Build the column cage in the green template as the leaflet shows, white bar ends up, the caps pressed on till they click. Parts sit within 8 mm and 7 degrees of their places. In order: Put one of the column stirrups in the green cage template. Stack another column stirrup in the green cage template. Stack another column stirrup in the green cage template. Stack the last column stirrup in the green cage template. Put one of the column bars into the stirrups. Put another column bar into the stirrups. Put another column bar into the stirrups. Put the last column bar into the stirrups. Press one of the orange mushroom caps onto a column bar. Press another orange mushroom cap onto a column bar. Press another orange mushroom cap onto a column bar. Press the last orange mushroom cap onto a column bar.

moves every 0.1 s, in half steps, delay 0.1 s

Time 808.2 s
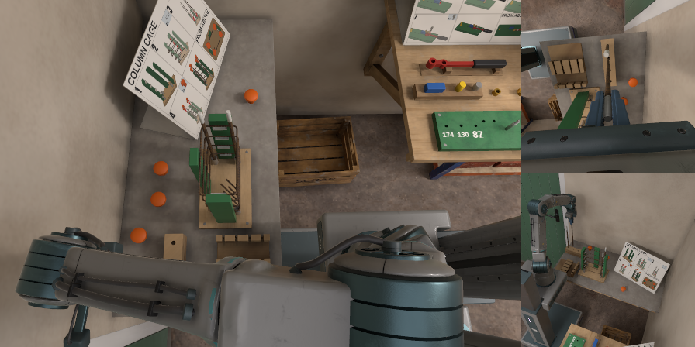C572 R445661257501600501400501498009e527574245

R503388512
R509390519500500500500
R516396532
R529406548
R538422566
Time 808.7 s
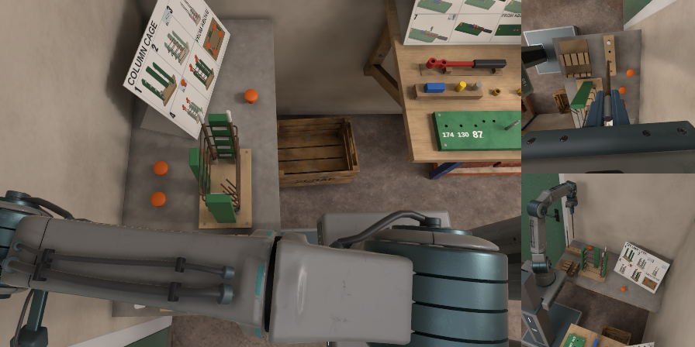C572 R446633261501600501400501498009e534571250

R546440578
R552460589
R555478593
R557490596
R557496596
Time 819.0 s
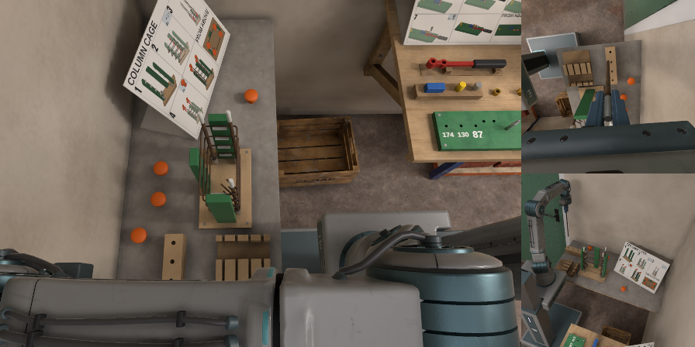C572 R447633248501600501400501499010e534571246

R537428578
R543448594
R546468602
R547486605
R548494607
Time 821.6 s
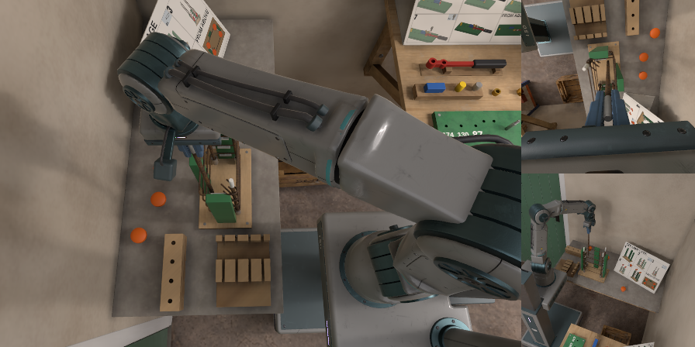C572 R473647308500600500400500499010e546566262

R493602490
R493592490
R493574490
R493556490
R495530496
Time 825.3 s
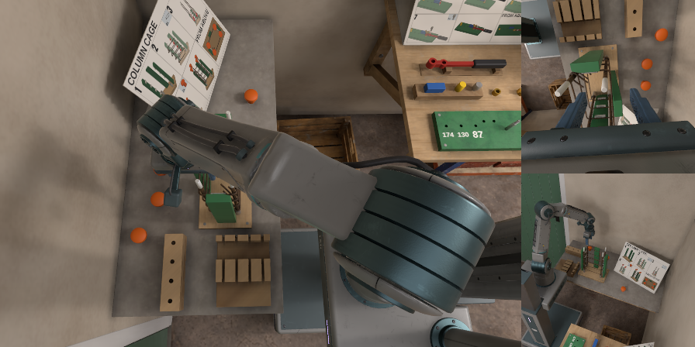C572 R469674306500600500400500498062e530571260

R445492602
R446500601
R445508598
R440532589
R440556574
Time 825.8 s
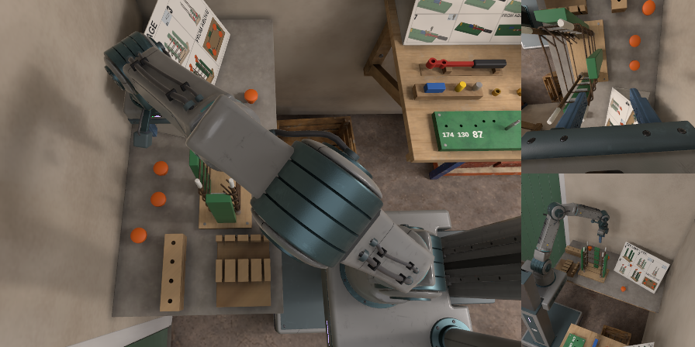C572 R457669329500600500400500498062e512582271

R447580549500502500500
R455596526
R463606505
R468610494e455556506
R470610489e457558503
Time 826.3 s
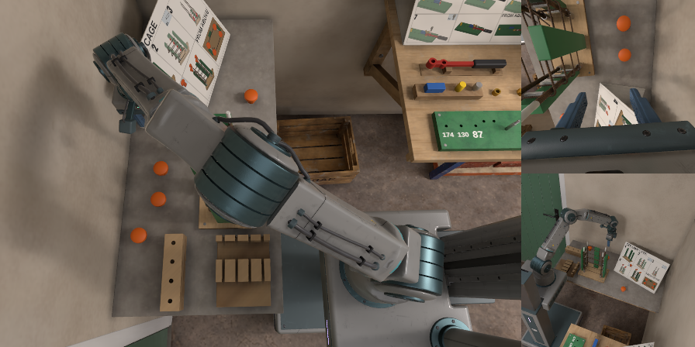C572 R444687343501600500400501499062e496598282

R470610489
R470610489
R470610489501500503500
R470610489
R470608489
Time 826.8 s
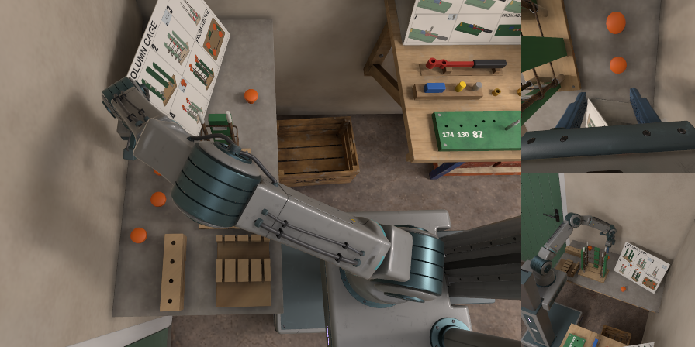C572 R436714341501600500400501499062e486614284

R474594490
R479574493
R486546496
hold
hold
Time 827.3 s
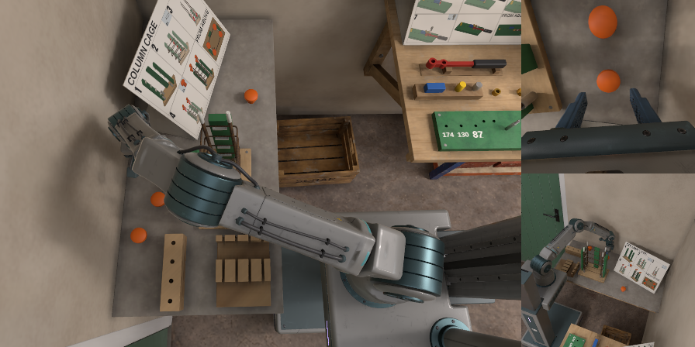C572 R430738339501600500400501499062e480630286

hold
hold
R501518498
R503538499
R503558499
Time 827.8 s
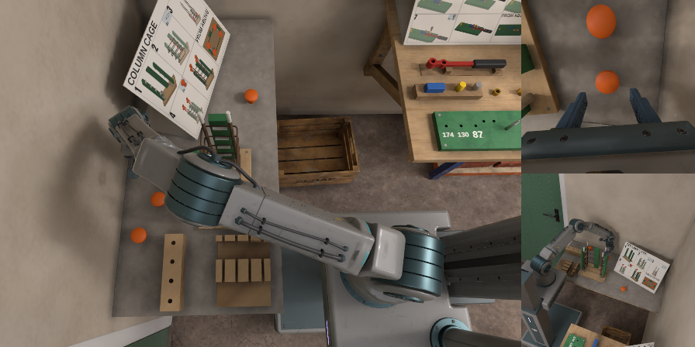C572 R429740338500600501400500499062e480630286

R500560500500502500500
R501554498
R500542500
R500524500
hold
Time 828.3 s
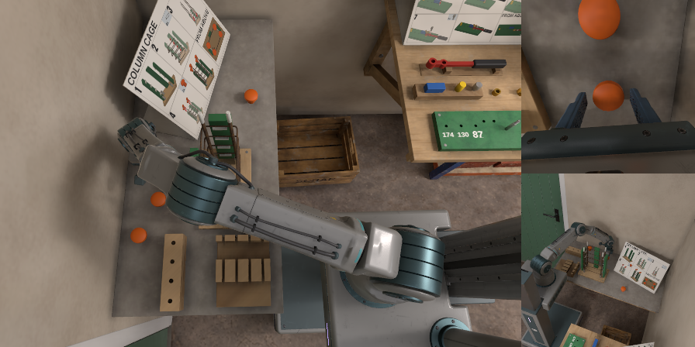C572 R429753338500600500400500499062e478640288

hold
hold
hold
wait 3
R501500498500500500460
R501500498500500500460
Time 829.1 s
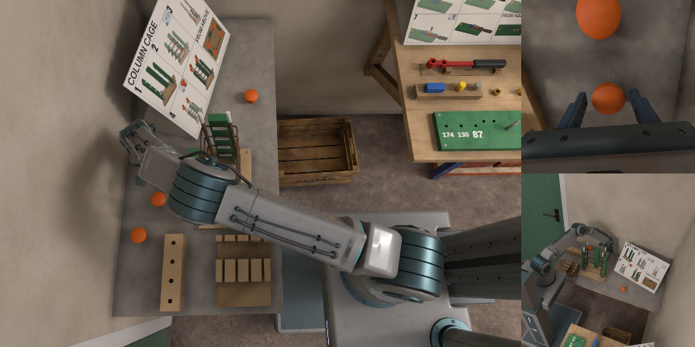C572 R429754338500600500400500499062e478640289

R498498499500500500460
R500500500500500500490
R500486500500500500490
R500462500500500500490
R502426501
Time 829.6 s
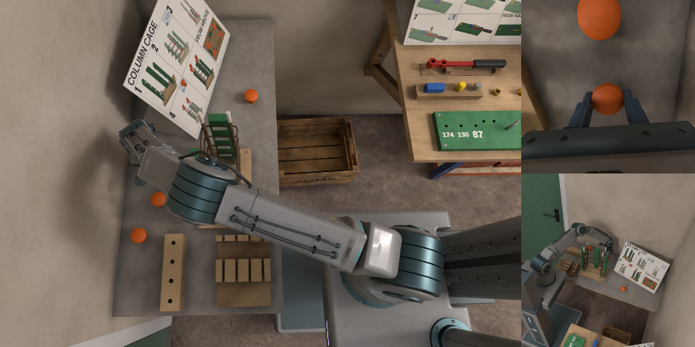C572 R430754338500600500400500499042e478640288

R508402501
R510386502e520422476
R514382502
R517382501
R523382504
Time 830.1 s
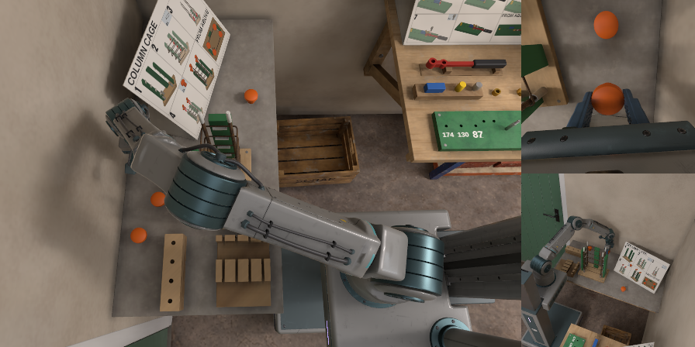C572 R431730338500600501400500499042e482623284

R528384506
R532386506501498498500
R539388507
R544388509
R551392510
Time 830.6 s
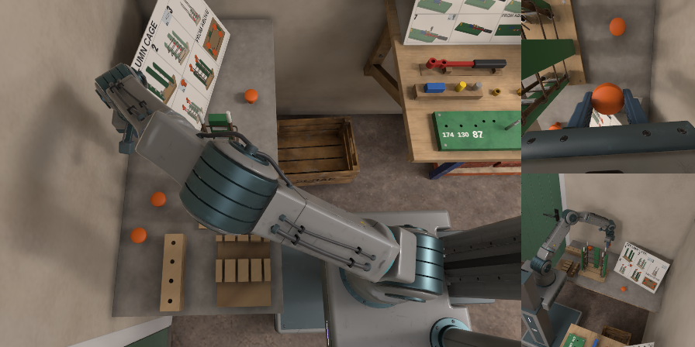C572 R438701339500600501400500499042e492604280

R557396510
R563402511
R571404512
R577410515
R581414515
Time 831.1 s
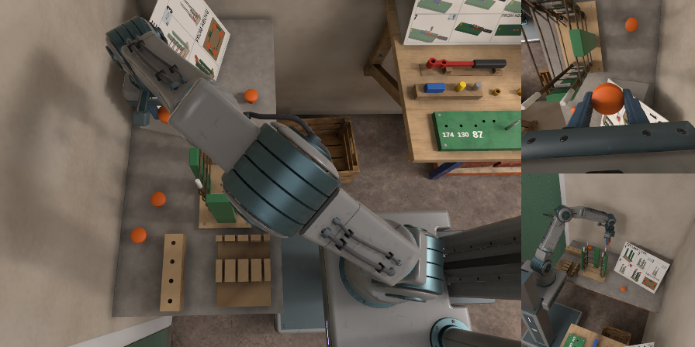C572 R455673342500600501400500499042e506588277

R573428513e551460488
R559444511
R539466507
hold
hold
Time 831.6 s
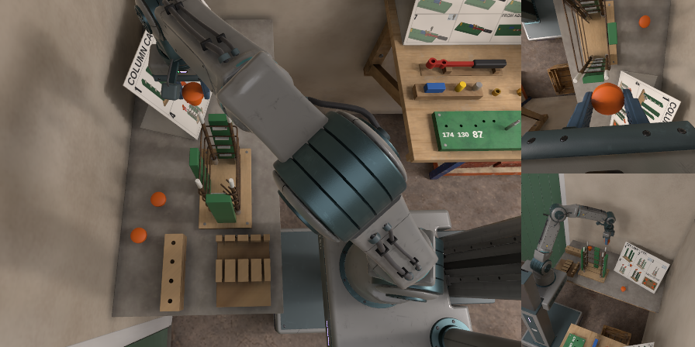C572 R469658345500600501400500499042e519578275

hold
hold
R502518496
R501538494
R498554490
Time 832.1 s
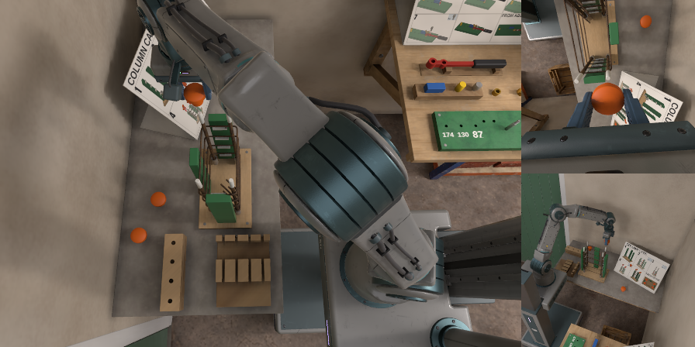C572 R470660345500600500400500499042e519578275

R497554492
R500546496
R501536498
R502536501
R500542500
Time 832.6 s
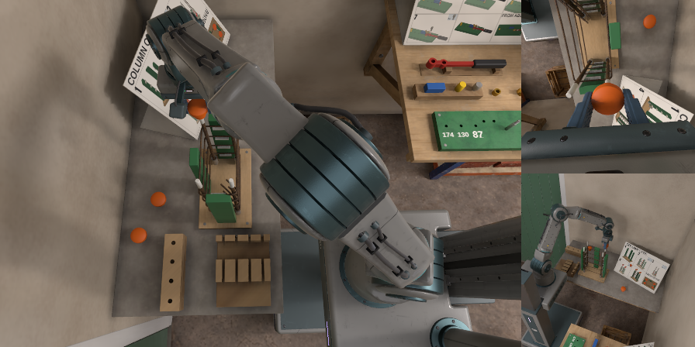C572 R470672344500600501400500499042e516580275

R500542500
R500536500
R503532499
R500528500
R498514499
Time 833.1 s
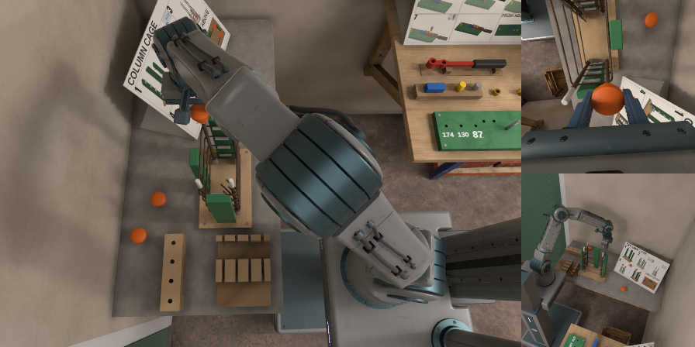C572 R470676344499600501400499499043e514581277

R499496497
R501482498
R503470499
R503472499
hold
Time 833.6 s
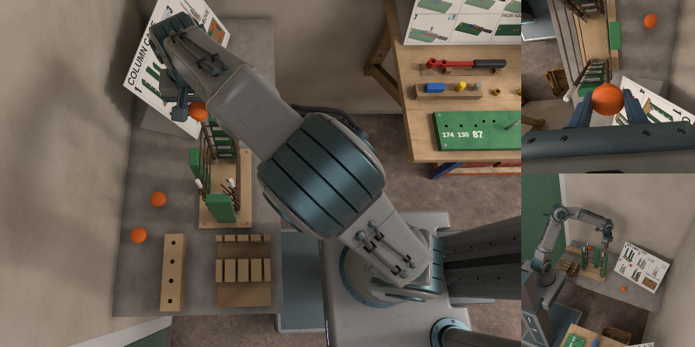C572 R470673344500600501400500499042e515580276

R500496500
hold
hold
hold
R500498500499500497500
hold
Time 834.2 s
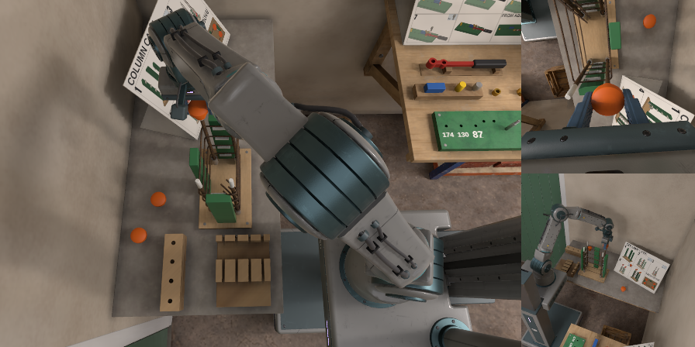C572 R470672344500600501400500499042e516580276

hold
hold
R503510499
R503520499
R500524500
R500520500
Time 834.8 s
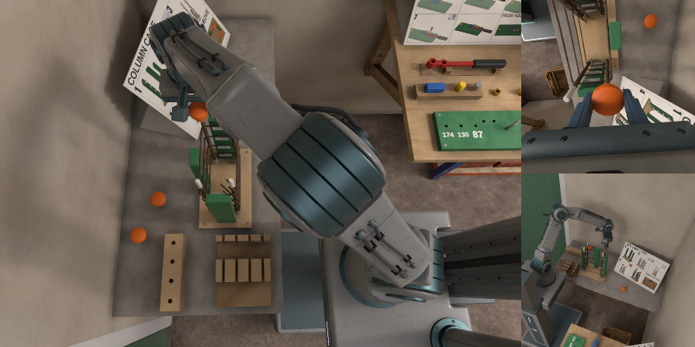C572 R470675344500600500400500499042e515580276

R502512501
hold
hold
hold
R501504498501500498520
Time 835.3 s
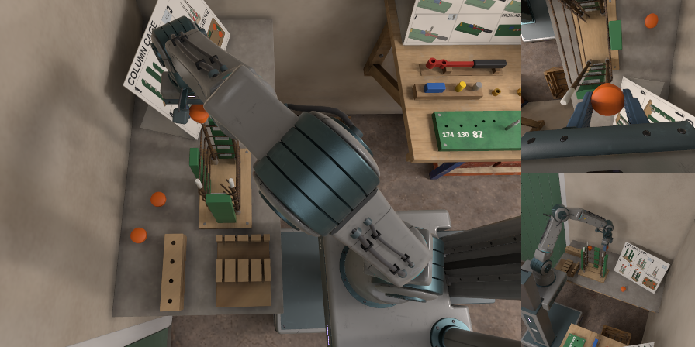C572 R470677344500600500400500499042e514581277

hold
hold
R500500500500500500500
R500496500
R500476500
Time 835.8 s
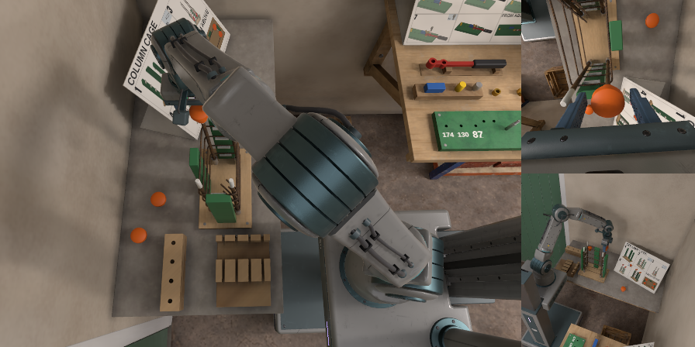C572 R470677344500600501400500499062e514581276

R496454498
R475444482
R451448463
R426470445
R416492438
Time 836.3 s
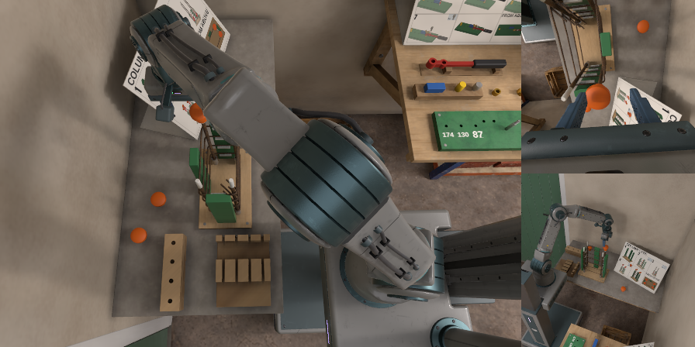C572 R463666339500600501400500499062e516580274

R414522437
R421542442
R436568453
R448586464e449542488
R464600473
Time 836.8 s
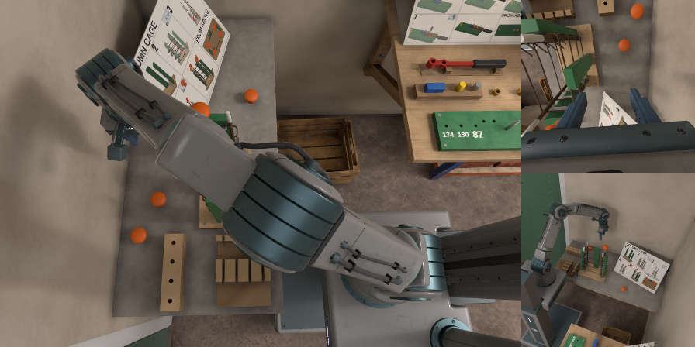C572 R446673326501600501400501499062e506586269

R470604478
R477606483
R479608484
R479608484
R477606483
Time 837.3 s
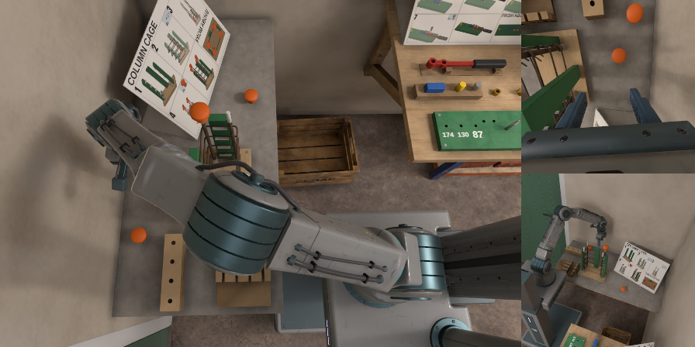C572 R438699320501600501400501499062e495597268

R477606483
R477606483
R477604483
R479600484
R484582486
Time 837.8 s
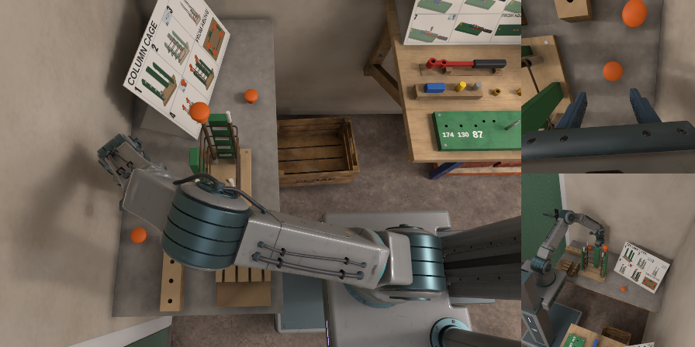C572 R432729316501600501400501499062e484613270

R487558490499500502500
R494530495
hold
hold
hold
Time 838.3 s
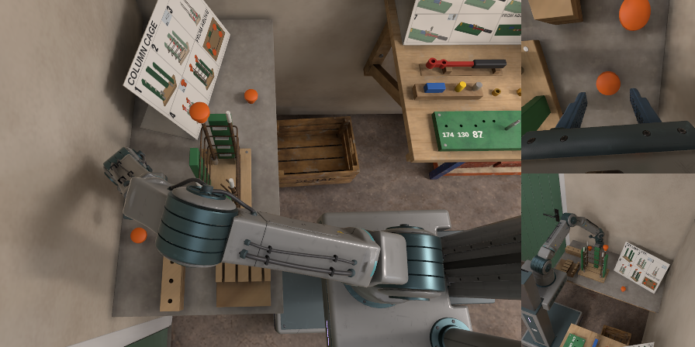C572 R430740314500600501400500499062e480622271

hold
R498516499
R498536499
R500554500
R499558502
R499552502
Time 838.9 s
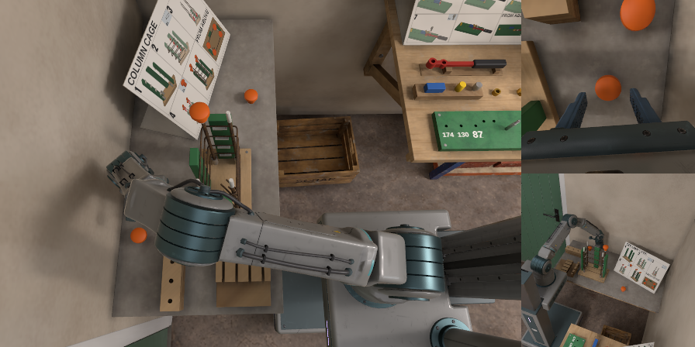C572 R429746314500600501400500499062e478626272

R500540500
R500522500
hold
hold
hold
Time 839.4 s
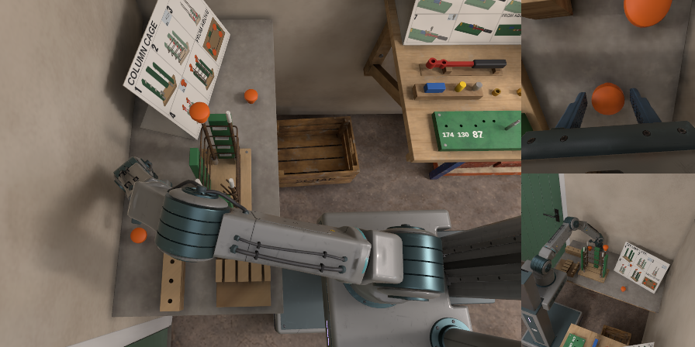C572 R430754314500600501400500499062e476632274

R500500500500500500460
R500500500500500500460
R500500500500500500460
R500498500500500500490
R500484500500500500490e500494491
R500460500500500500490
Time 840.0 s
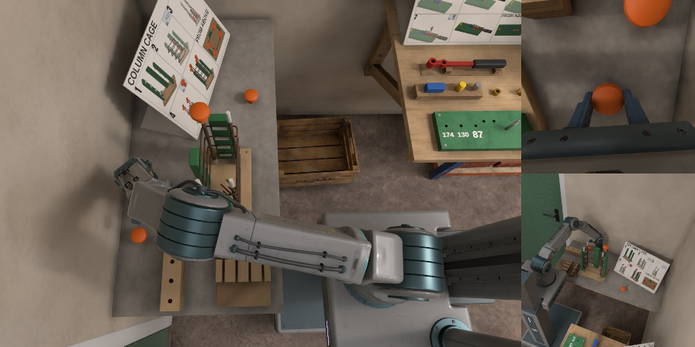C572 R429754314500600501400500499042e476632274

R503430499
R507402499
R512386499
R514382498
R519382497
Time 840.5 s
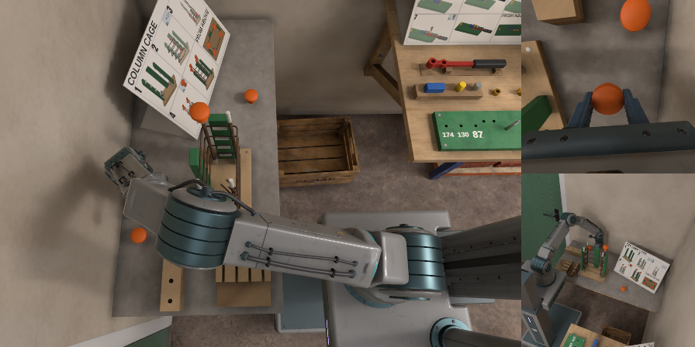C572 R430736314500600501400500499042e481619270

R522384495
R527384494
R534386493
R540388494
R545390492
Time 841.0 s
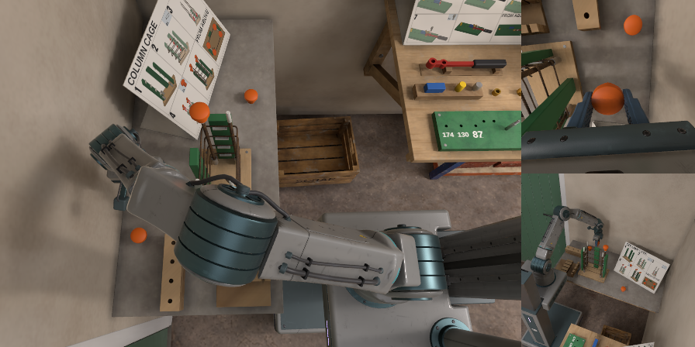C572 R436706313500600501400500499042e493599265

R551394490
R558396489
R565402488
R572406486e584442479
R577410484e591446484
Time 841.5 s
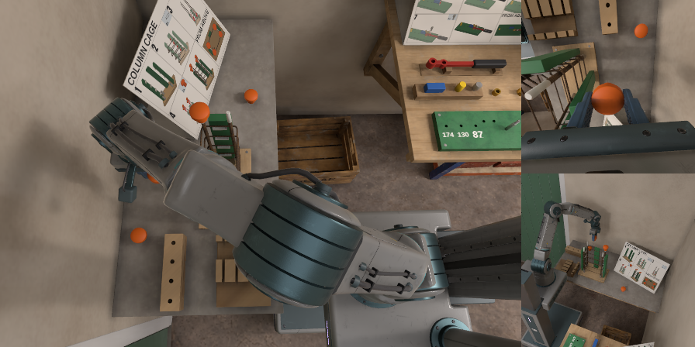C572 R448682310500600500400500499042e512581261

R580414483501498498500
R575428485
R562446489
R539468491
R517486497
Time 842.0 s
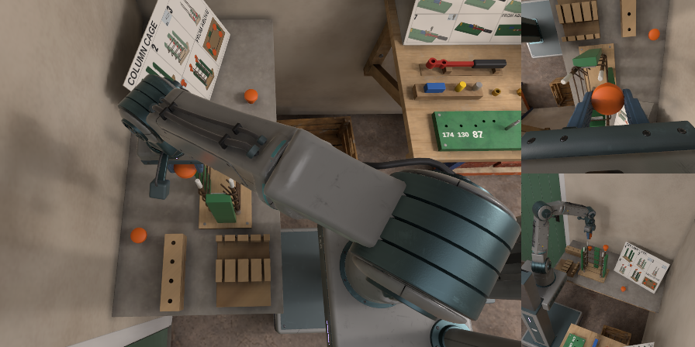C572 R468661306500600500400500498042e535569259

hold
hold
hold
R500518496
R499536493
